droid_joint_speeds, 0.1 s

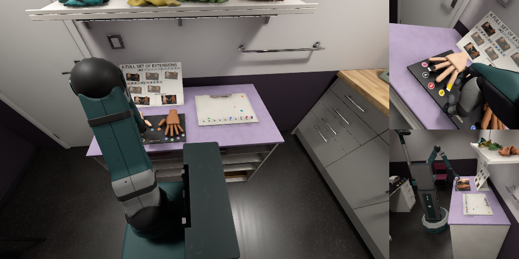R joints 73 30 130 -14 6, 214 -439 65, 4 6 -100, 22 -97 -5, 17, tips 17 25 106, 17 69 108, 6 43 74. Torso joints 656. Base. Head -94 52. Camera -65 98 781, -4 -62 -78, -100 7 0

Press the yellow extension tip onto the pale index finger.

[-0.02, 0.15, -0.06, 0.05, -0.20, 0.82, 0.000, 0.000, 0.000, 0.000, 0.000, 0.000, 0.000, 0.000, 0.000, 0.000, 0.000, 0.000, 0.00, 0.00, 0.00]
